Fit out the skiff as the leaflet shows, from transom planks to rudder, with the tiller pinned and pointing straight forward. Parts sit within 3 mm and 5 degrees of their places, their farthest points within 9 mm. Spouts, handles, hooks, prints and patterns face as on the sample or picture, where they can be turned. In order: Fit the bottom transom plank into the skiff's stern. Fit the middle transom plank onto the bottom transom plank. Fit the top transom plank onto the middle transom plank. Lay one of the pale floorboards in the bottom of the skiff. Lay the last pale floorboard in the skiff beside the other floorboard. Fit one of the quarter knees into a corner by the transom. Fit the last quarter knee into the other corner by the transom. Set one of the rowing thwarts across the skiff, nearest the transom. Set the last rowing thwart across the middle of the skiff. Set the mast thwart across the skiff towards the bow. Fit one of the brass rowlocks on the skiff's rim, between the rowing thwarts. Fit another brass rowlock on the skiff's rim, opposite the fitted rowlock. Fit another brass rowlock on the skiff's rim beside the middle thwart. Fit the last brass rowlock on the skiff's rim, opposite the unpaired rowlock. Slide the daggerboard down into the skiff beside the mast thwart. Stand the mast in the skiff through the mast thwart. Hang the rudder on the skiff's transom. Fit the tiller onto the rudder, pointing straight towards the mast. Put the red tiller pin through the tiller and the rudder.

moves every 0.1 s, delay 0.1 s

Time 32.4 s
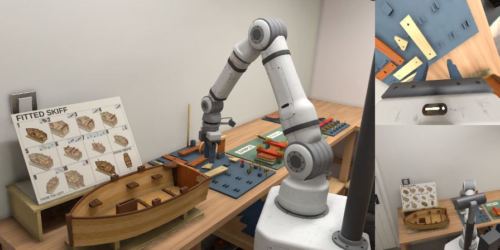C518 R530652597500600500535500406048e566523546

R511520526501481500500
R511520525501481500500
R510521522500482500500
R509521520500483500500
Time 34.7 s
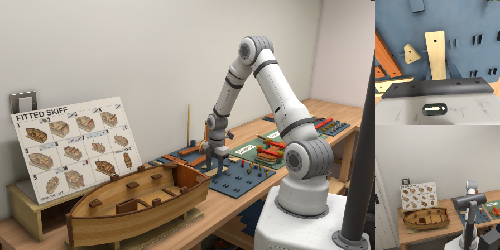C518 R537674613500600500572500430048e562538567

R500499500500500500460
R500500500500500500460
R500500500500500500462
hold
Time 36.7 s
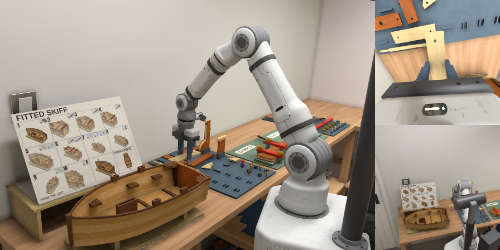C518 R503649596500600501572500430037e554529548

R469476462
R472477459
R477480455499501500500
R482482452
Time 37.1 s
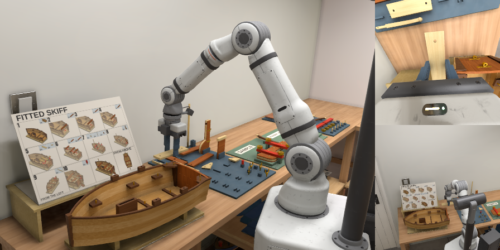C518 R490639579500600501572500430037e552525538

R487485450
R492488448
R498493446
R503498445
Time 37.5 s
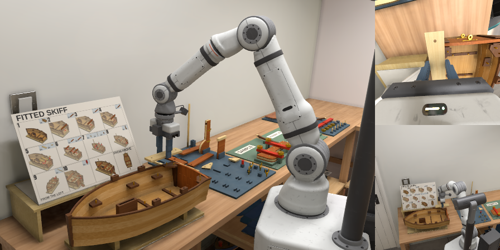C518 R485633557500600501571500430037e554521526

R507505447
R511512449
R514522454
R515531460
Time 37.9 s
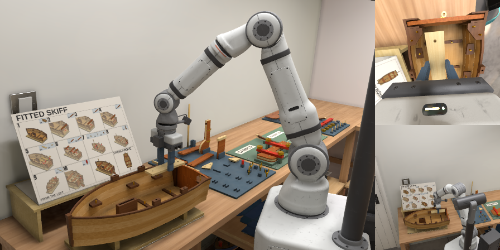C518 R489636535500600501571500430037e557518517

R512539471
R509541481500501500500
R505533490
R502523496
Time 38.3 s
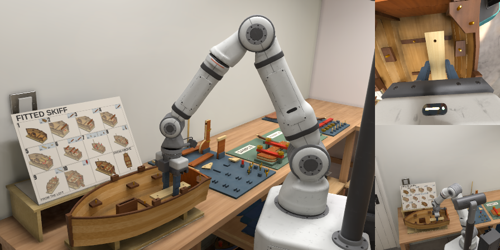C518 R494653523501600501571500429037e551520513

R500513500
R500507501
hold
R501500500
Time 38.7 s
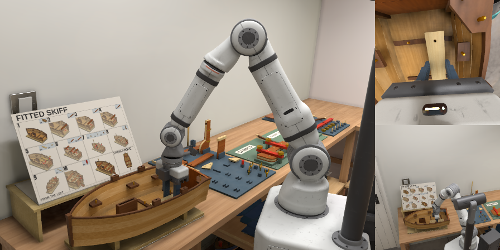C518 R494658523500600501571500429037e546523514

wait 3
R500501500
R500503500
R500505499
R500506499
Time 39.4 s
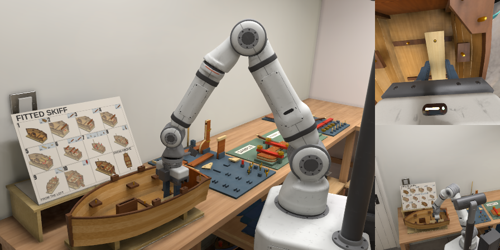C518 R494659523500600501571500429037e545523514

R500506500
R500505500
R500506500
R500505500
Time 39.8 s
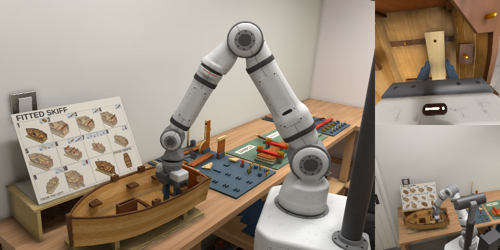C518 R494661523500600501571500429037e544525514

R500503500
hold
hold
R500501500500500500511
hold
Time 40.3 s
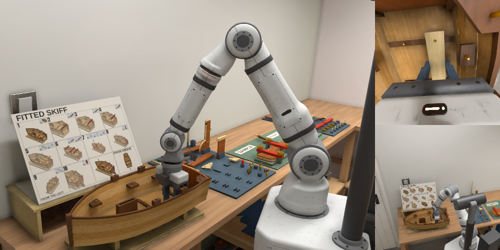C518 R494662523500600500571500429037e542525514

hold
hold
hold
hold
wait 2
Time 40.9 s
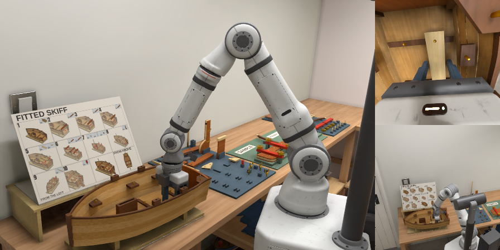C518 R494663523500600501571500429048e542525514

R500494500
R500486500500501500500
R499473502500506500500
R498462506500511500500
